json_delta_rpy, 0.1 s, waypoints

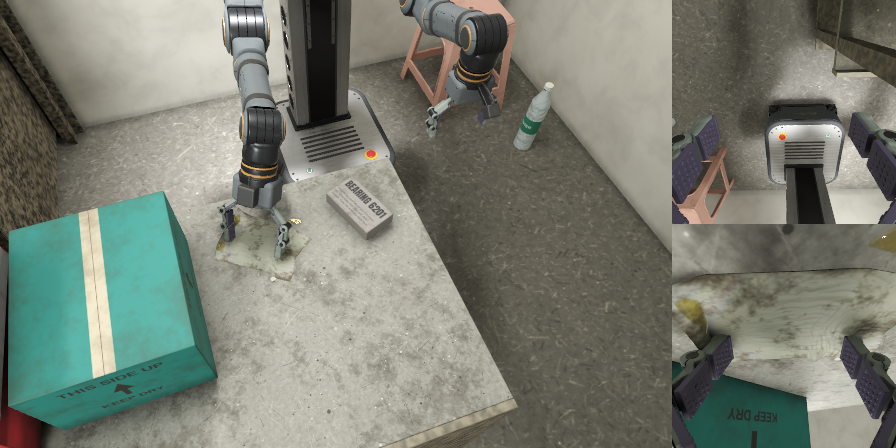R 716 -380 790, 41 -29 -87, 63 78 4, 97. L 596 96 829, 0 0 -100, 0 -100 0, 106. Camera 1212 -388 1590, -52 18 -84, 32 95 1

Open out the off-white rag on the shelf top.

{"right": {"position": {"x": -0.5, "y": -1.7, "z": -4.0}, "rotation": {"roll": -0.2, "pitch": 0.2, "yaw": 0.0}}, "left": {"position": {"x": 0.8, "y": 0.0, "z": -1.0}}}
